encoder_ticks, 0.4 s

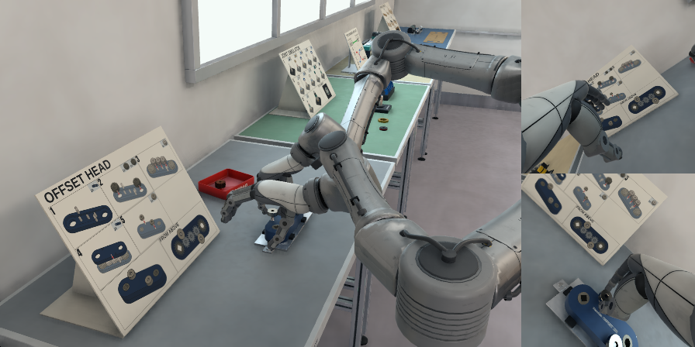R joints 90 42 -106 107 41 -55 100, 683 -33 65, 3 1 -100, 99 17 3, 11, tips 15 32 134, 16 69 135, 7 48 68, -11 46 60. L joints 51 68 -46 126 -157 69 -108, 644 230 158, 49 -1 -87, -87 1 -49, 84, tips 10 -1 134, 25 -101 135, 7 -101 136, -11 -102 131. Torso joints 711. Base. Camera 349 1083 654, 29 -88 -39, -95 -31 1
3075,2525,847,3271,2516,1420,3181,11,15,32,134,16,69,135,7,48,68,-11,46,60,2630,2826,1528,3477,266,2837,817,84,10,-1,134,25,-101,135,7,-101,136,-11,-102,131,711,0,0,2048

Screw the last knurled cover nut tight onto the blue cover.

3074,2500,845,3262,2526,1363,3251,0,16,44,130,18,56,131,7,48,68,-11,46,60,2628,2825,1527,3477,264,2836,818,84,11,-1,134,25,-101,135,7,-101,136,-11,-101,131,712,0,0,2048
